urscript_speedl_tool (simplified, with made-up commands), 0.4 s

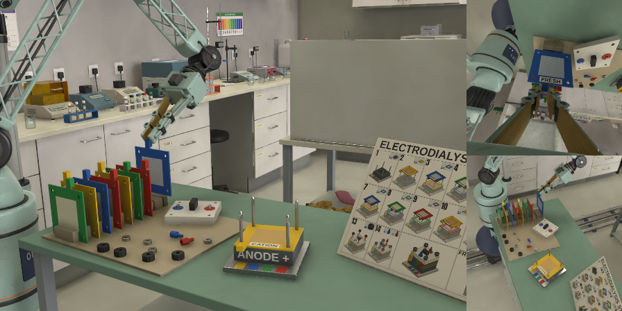R -257 321 1637, -47 60 -65, 81 1 -58, 16. Base. Camera 1397, -1 23 97, 100 3 0

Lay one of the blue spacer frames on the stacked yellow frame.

speedl(in_tool([-0.072, 0.173, -0.053, -0.02, 0.53, -0.11]), a=5)
rq_move(239)
set_base([0.000, 0.000, 0.000])
